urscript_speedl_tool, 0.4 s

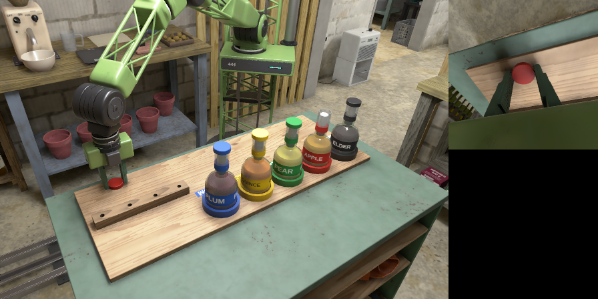R -281 620 710, 0 100 0, 84 0 54, 40. Base. Camera 638, 1 58 82, 100 -2 0

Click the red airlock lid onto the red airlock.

speedl(in_tool([-0.002, 0.007, -0.053, 0.00, 0.00, 0.00]), a=5)
rq_move(252)
set_base([0.000, 0.000, 0.000])
